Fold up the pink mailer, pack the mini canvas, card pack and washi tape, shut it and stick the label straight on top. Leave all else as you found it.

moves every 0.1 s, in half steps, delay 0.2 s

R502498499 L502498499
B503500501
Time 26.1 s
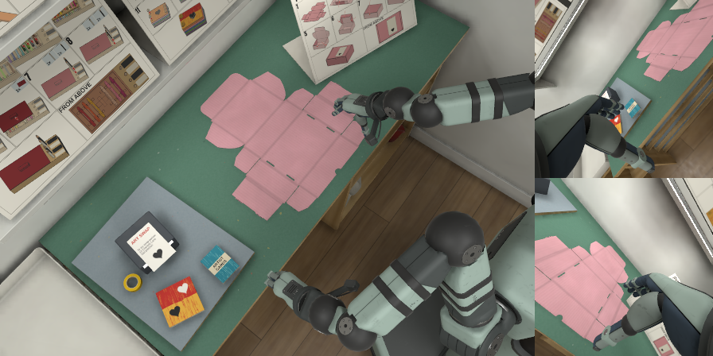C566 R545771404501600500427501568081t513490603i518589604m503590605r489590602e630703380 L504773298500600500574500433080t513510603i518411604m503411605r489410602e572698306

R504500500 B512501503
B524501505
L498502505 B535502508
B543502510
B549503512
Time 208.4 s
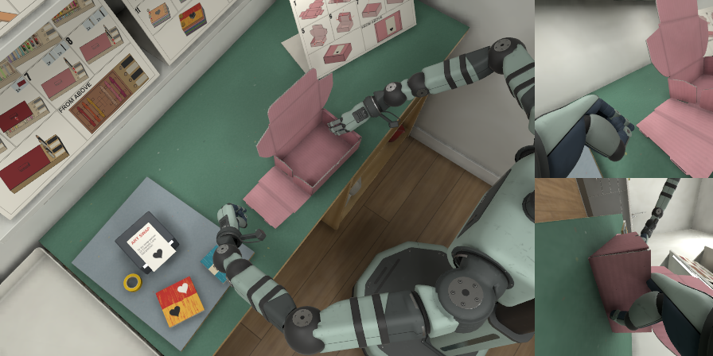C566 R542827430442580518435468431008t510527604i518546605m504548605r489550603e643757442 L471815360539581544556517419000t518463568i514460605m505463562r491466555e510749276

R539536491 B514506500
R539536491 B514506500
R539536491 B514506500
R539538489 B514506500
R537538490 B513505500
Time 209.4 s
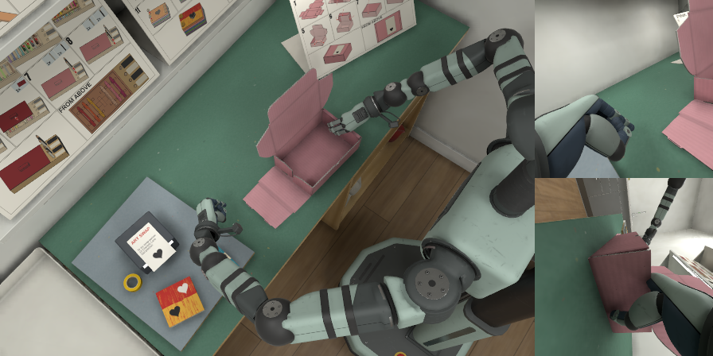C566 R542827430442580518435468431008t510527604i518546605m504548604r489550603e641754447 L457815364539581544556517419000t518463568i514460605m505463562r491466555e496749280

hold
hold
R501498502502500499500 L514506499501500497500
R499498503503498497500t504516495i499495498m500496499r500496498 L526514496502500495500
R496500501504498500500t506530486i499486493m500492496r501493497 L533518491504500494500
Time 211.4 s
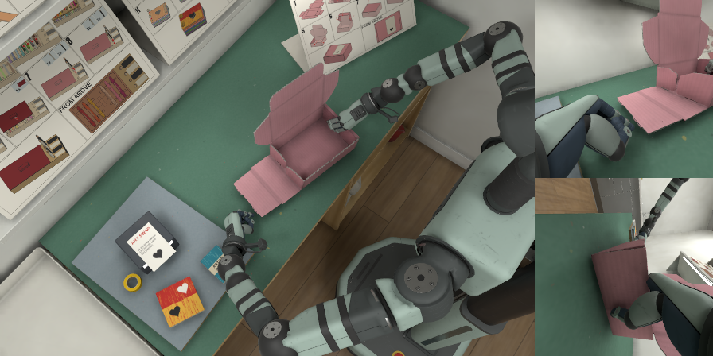C566 R541825432448582524434479428003t511529604i517545604m501545604r490546602e639750448 L476826360549571551558517420000t518463568i514460605m505463562r491466555e499755270

hold
L504498499
Rt505539475i499477486m503487492r500496499
hold
hold
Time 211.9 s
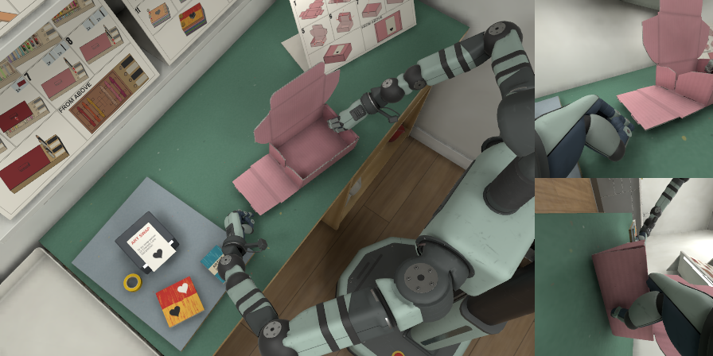C566 R541825432448582524434479428003t511530604i517545605m501545604r490546602e640750448 L476826360549571551558517420000t518463568i514460605m505463562r491466555e499755270

R502498499497500503500m499489494r501494497
R502498499494500507500
R504498500490500508500
R504498500490500508500
hold
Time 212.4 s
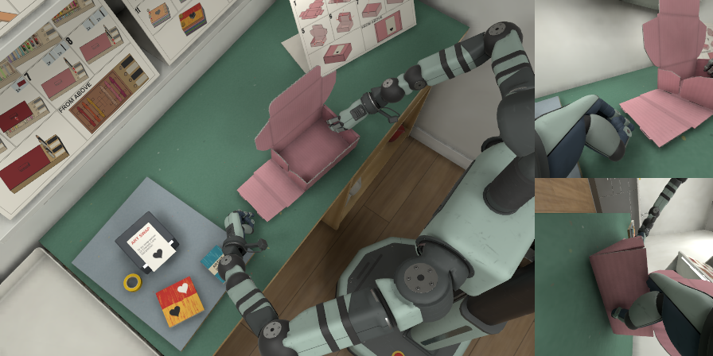C566 R541825432446581521435475428003t510530604i517545604m504546604r489547603e640751448 L476826360549571551558517420000t518463568i514460605m505463562r491466555e499755270

Rm500488493
R500498500501500502500 L501498497
hold
R501500497
L501500504502502499500
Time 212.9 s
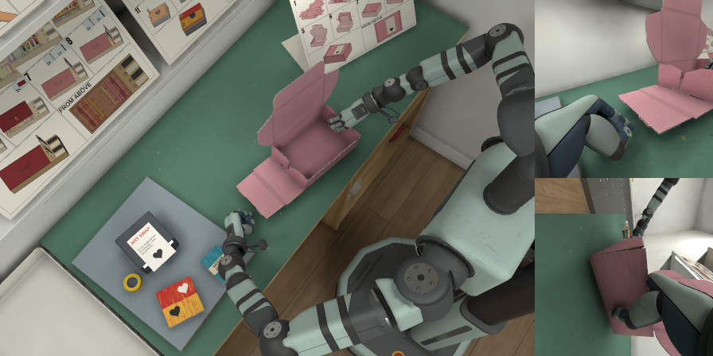C566 R541825432443580519436471429003t510530604i517545604m504546604r489547602e641752448 L476826360549571551558517420000t518463568i514460605m505463562r491466555e499755269

L501504530507508491500
R502498499 L500508556511512483500
L510510565513514478500
L521508558515512477500
L535504551512508482500
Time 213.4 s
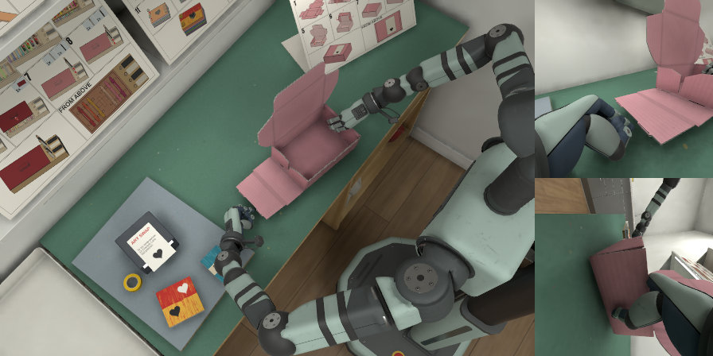C566 R541825432443580519436471429003t510530604i517545604m504546604r489547602e641752448 L476827367557564551554517418000t518463568i514460605m505463562r491466555e499761280

L545500545508502488500
L550498541504500494500
Rt504531484i499482491m500490495r501496499 L549498539
R500498500506500493500t501511496i500494497m500497498r500499500 L531498524
R498498501511502489500t499500500i500501500m500501500r500501500 L512498508
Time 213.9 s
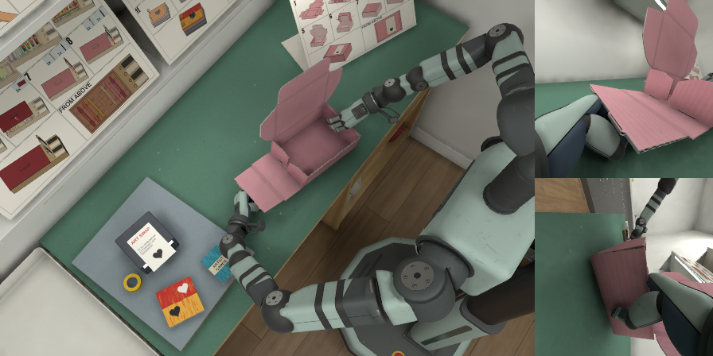C566 R542825432443580519436471429003t510530604i517545604m504546604r489546602e641752448 L487828380567552553552517416000t518463568i514460605m505463562r491466555e500767288

R496498500514504486500t499500500 L502498499
R498500501516506485500t499500499i500501500m500501500r500502500
R496496501516506485500i500501500m500501500r500502500
R498498501516504485500t500498499i500503500m500503500r500504500
R498498501514504486500t501495500i500507500m500507501r500508500
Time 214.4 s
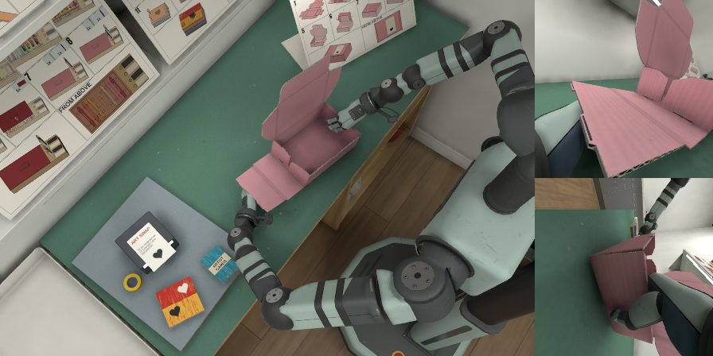C566 R541825433452583529431485429008t510527604i518547605m504547604r489548602e638749449 L489828383567552553552517416000t518463568i514460605m505463562r491466555e500767288

R498498501514504486500t502491501i500511501m500510501r500510500e479494502
Rt502491501i500511501m500511501r500510500
R500498500503502497500t502495500r500507500
Rt501498500
Rm500502500
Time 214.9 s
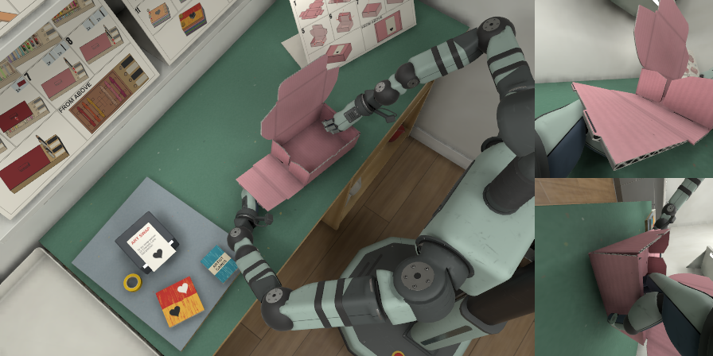C566 R541825433462584539428500430029t512518604i518559606m504559605r489560602e634747449 L489828383567552553552517416000t518463568i514460605m505463562r491466555e500767288

hold
hold
R512456487
R520416475497500499500
R513414473490504491500
R500442478479506480500
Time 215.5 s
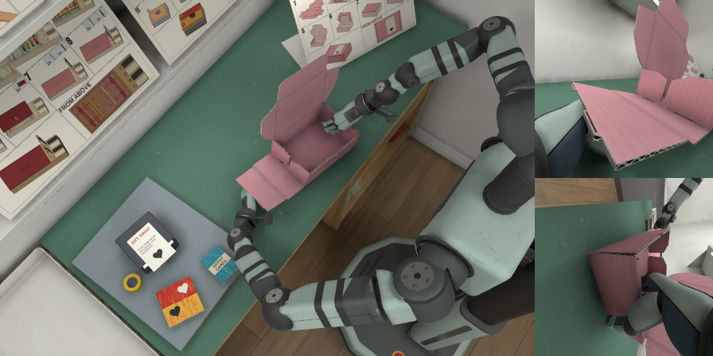C566 R542819432462584539428500431032t512517604i518561606m504562605r489562602e637743449 L489828383567552553552517416000t518463568i514460605m505463562r491466555e500767288

R487464484473508474500
R482476486471510475500e452484499
R478484483471510475500
R474494478472510472500
R462504470474512472500
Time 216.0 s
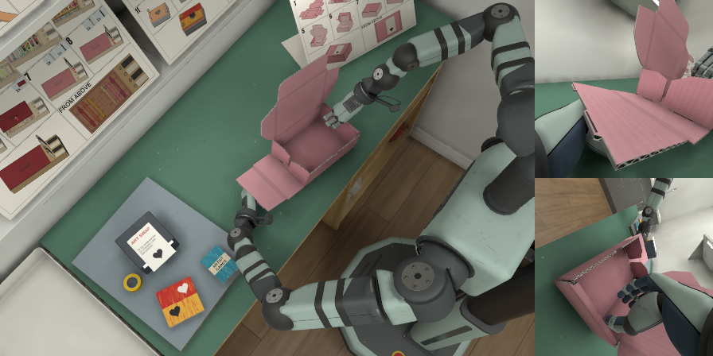C566 R540807427481596522423500436032t512517604i518561606m504562605r489562602e629736450 L489828383567552553552517416000t518463568i514460605m505463562r491466555e500767288

R455524462476514473500
R461558466484512481500
R476586477491510488500
R491588488496508495500
R499568496e481548490
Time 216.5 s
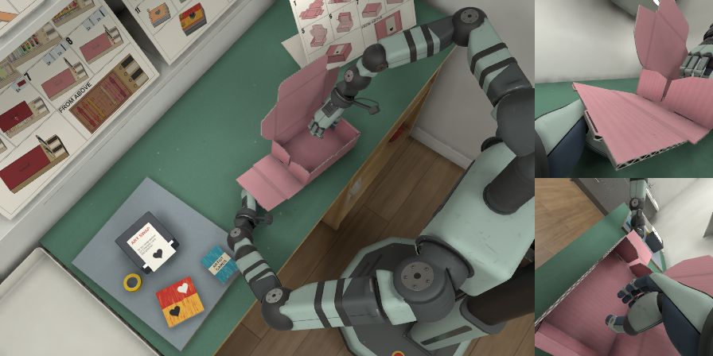C566 R532815419504600504417505444032t512517604i518561606m504562605r489562602e610739446 L489828383567552553552517416000t518463568i514460605m505463562r491466555e500767288

R502552499
R502540499 L503494501
R504526500 L508474505497498508500e495484487
Ri500503500 L517458511491494514500
Ri500505501 L521454515487494522500
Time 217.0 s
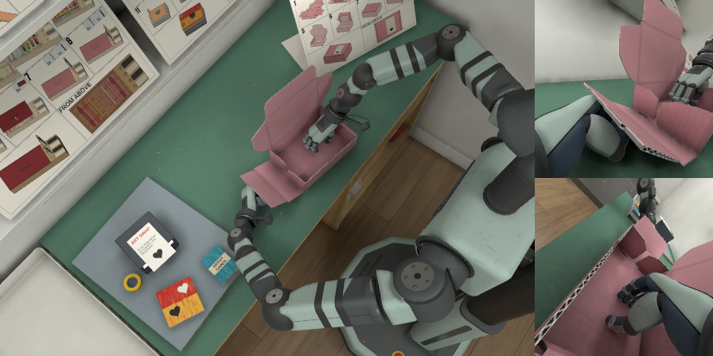C566 R530829417504600502416504446030t512517604i518558605m504560605r489562602e607746444 L489827383567553553552517417000t518463568i514460605m505463562r491466555e499765287

Rm499503501 L522460517482494526500
Ri500506501 L522464519481494529500
Ri500507501m499504501 L524470518481494529500
Ri500507502m499504502 L528476521481496529500
Ri500508502 L528482523481496529500
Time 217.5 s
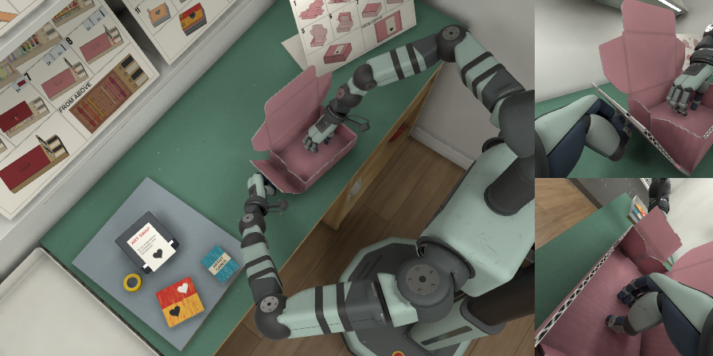C566 R530829417503600502416503446030t512517604i517558604m503560604r489562602e607747444 L494818386550572548554517417000t518463568i514460605m505463562r491466555e496753283

Rm500504502 L529484525481494529500
Ri500509502 L528486523483494528500
R508520503m500504502 L519490516490496519500
Ri501510502m500505502
hold
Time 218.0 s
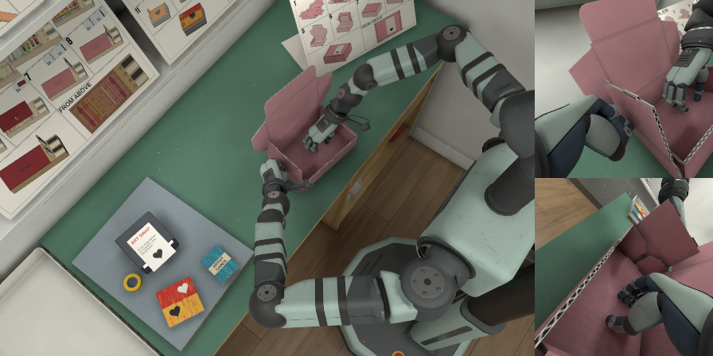C566 R530829417503600502416503446031t512517604i517559605m503561605r489562602e607747444 L500814391528589537553518417000t518463568i514460605m505463562r491466555e494747289

Ri500511502m499505502
Ri500511502 L501500502500502496500
Ri500512502 L484510491509504484500
L466522479517506472500
Ri500512501 L455530468520506469500
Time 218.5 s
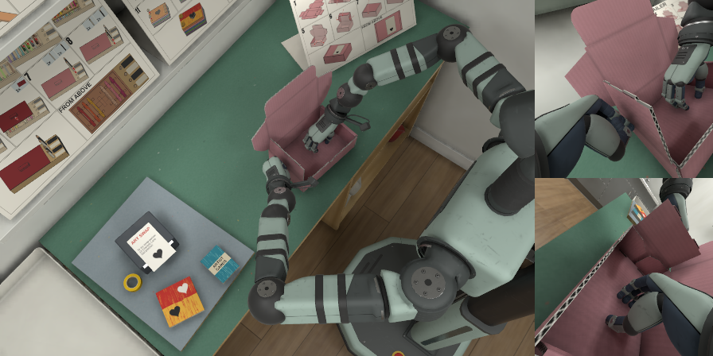C566 R530828417503600502416503446031t512517604i518559605m503561605r489562602e607747444 L499814391528589537553517417000t518463568i514460605m505463562r491466555e494747288

Ri500512501 L456530465522506468500
L454526460519508471500
L450516453514508480500
Ri500513501 L438494440503510497500e501494476
L434476436494512513500e497472471
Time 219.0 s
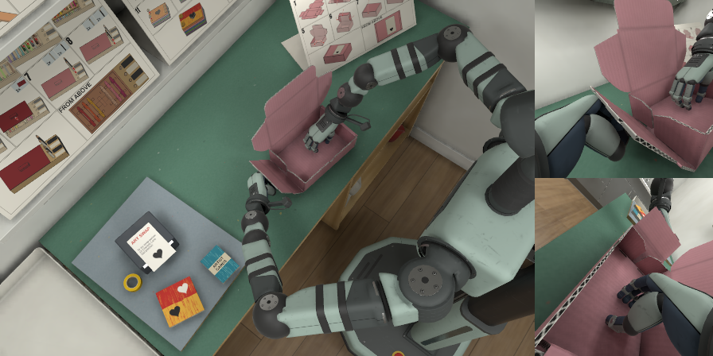C566 R530828417503600501416503446032t512517604i518560606m503562605r489562602e608747444 L489820383552571548552518417000t518463568i514460605m505463562r491466555e496755282

L447466446496518523500
Ri500514500 L467468464501524525500
L481470479506528526500
L489472487509530524500
Ri500514501m500503502 L492474490509530524500
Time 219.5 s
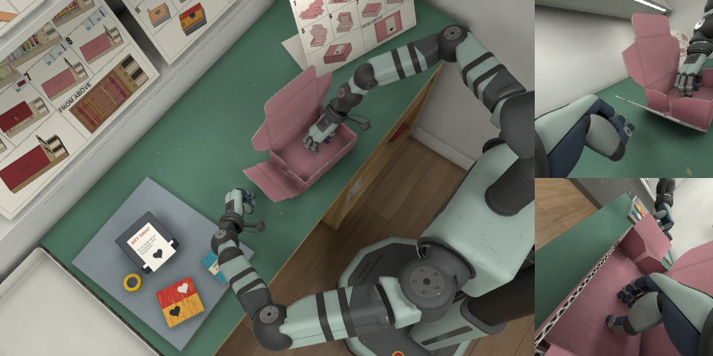C566 R530828417503600502416503446032t512517604i518561605m503562605r489562602e608747444 L477814369548578540536524410000t518463568i514460605m505463562r491466555e496747277

L494474490509530524500
L495472491509530524500
L494472490509530524500
Ri500512501 L492474490511530524500
L492474490511530522500
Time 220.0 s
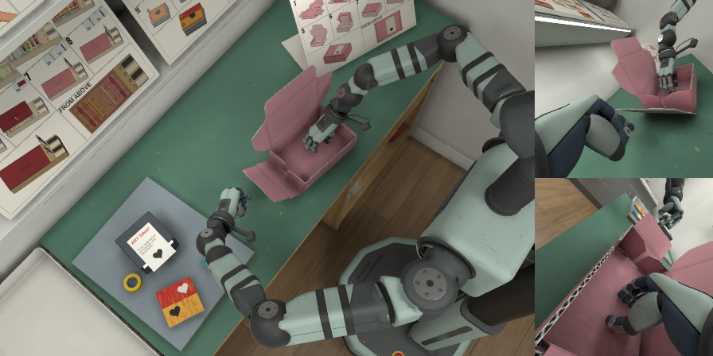C566 R530828417503600502416503446033t512517604i518562605m503562605r489562602e608747444 L475807366540585535504537407000t518463568i514460605m505463562r491466555e495742279

L494474490509530522500
L494472490509528524500
L494474490509530524500
L494476490509528522500
L496484495506518515500
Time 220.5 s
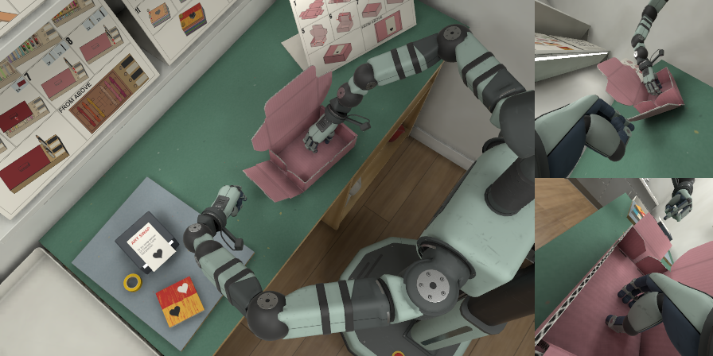C566 R530828417503600502416503446033t512517604i518562605m503562605r489562602e608747444 L472799363531589534471542414000t518463568i514460605m505463562r491466555e494736282

Ri500511501
hold
hold
hold
hold
L499502503
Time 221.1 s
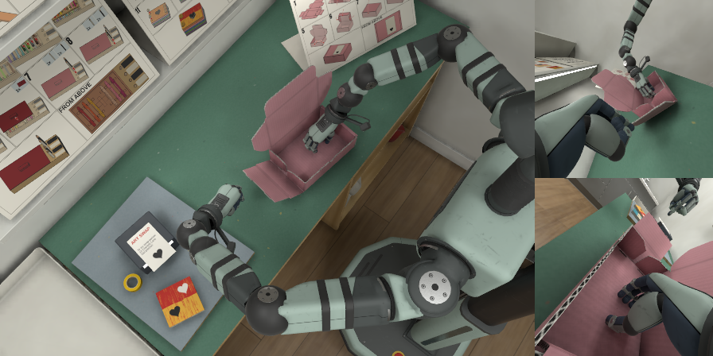C566 R530828417503600502416503446033t512517604i518562605m503562605r489562602e608747444 L472797362526590533458542419000t518463568i514460605m505463562r491466555e494734283

Rm499503501
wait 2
Lt500500502i500497501
Ri500510501 Lt499502514i499487503m499499508r500501504
Lt497516532i500470504m499489529r500498522
Lt496535534i502462501m498464540r498476543
Lt496544521i501466498m499452532r498452541
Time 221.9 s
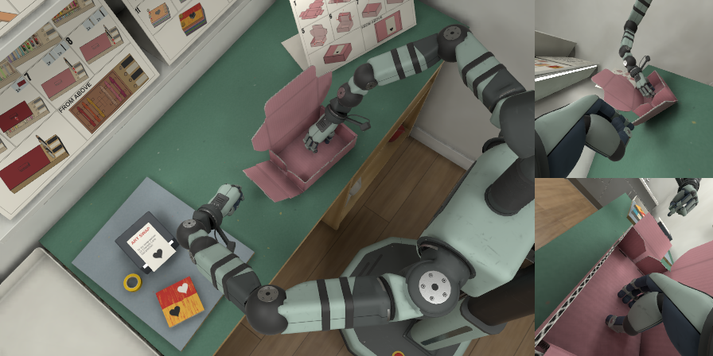C566 R530828417503600501416503446033t512517604i517562605m503562605r489562602e608747444 L471797362527590533458542419000t517464576i514453607m505463568r491467558e494735283

Lt498530506i502481497m499458514r498451523
Lt499516498i502488497r500465504
Lt499507498m500491499
Lr500493499
R509522501 B501500500
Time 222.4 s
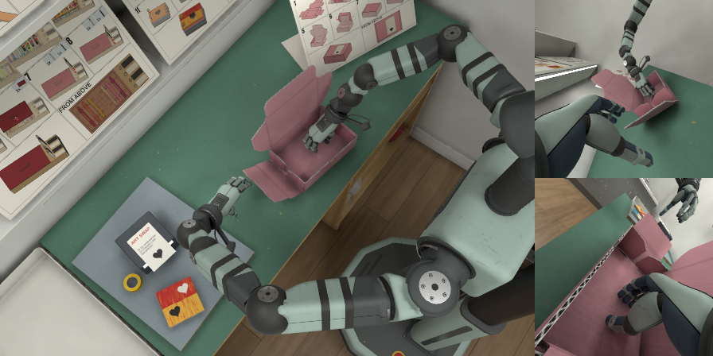C566 R530828417503600501416503446033t512517604i517562605m503562605r489562602e608747444 L471797362527590533458542419080t513507604i517413605m503412606r489414603e494735283

R513522499 Lt500501500 B503501500
R520522496 B506502500
R526522494i501509501m500502501 B509504500
R529522493 L498502501 B512504500
R531522492 B512504500
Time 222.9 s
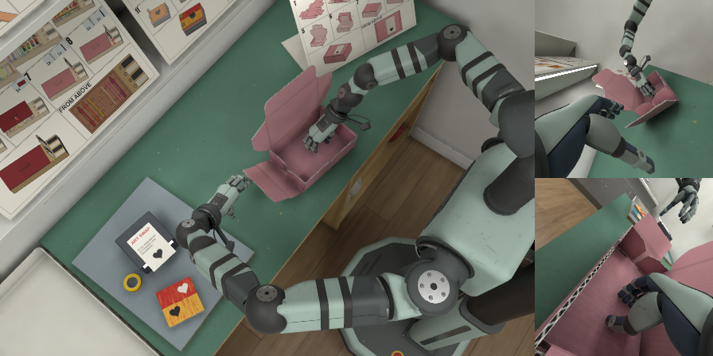C566 R530828417502600502416503446033t512517604i517562605m503562605r489562602e607747446 L470797363526590533458542419080t512511603i517411604m503410605r489410603e492735284

R529522493 B511504500
R526522496 B509503500
R518522497 B506502500
R513522499
hold
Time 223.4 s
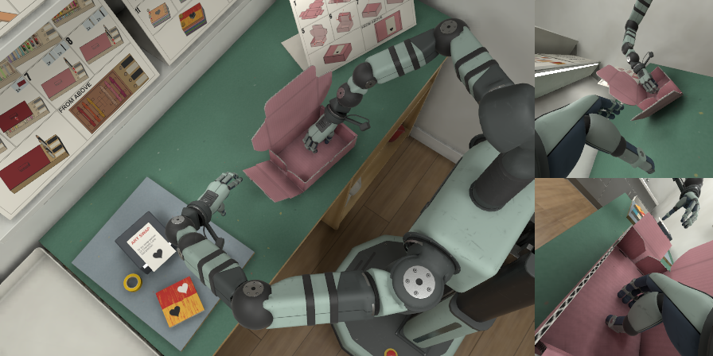C566 R530828417503600501416503446032t512517604i518561605m503561605r489562602e606746449 L464797365527590533458542419080t512511603i517411604m503410605r489410603e487735286

Ri500511502m500504502
hold
hold
R507522502i499510501m500504501
hold
